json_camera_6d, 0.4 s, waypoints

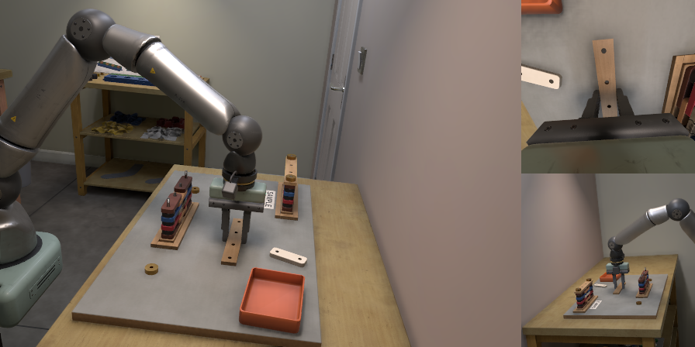R -54 133 907, -9 92 37, -99 -11 4, 29. Base. Camera 501, 8 -92 -38
{"arm": {"position": [-0.054, 0.133, 0.907], "rotation": [-0.073, 0.368, -0.927, -0.994, -0.107, 0.036], "gripper": 0.029}, "base": [0.000, 0.000, 0.000]}

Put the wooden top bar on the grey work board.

{"arm": {"position": [-0.055, 0.134, 0.908], "rotation": [-0.074, 0.375, -0.924, -0.994, -0.104, 0.037], "gripper": 0.041}, "base": [0.000, 0.000, 0.000]}
